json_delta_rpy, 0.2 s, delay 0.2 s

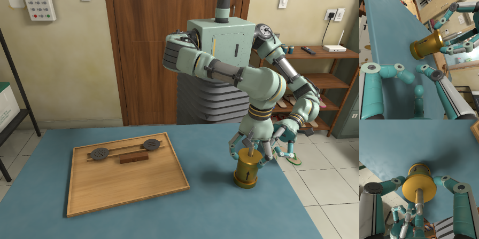R 623 -196 909, 0 2 -100, -99 -15 0, 68, tips 0 -41 146, 35 21 146, -38 23 146. L 577 -82 857, 32 -88 -34, 12 -32 94, 9, tips 0 0 147, 16 -9 108, -16 -10 109. Base. Camera 1060 -596 1402, -78 30 -55, 35 94 1

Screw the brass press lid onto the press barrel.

{"right": {"position": {"x": -1.0, "y": 0.3, "z": -0.2}, "rotation": {"roll": 0.0, "pitch": 0.0, "yaw": -24.5}, "grip": 0.38}}
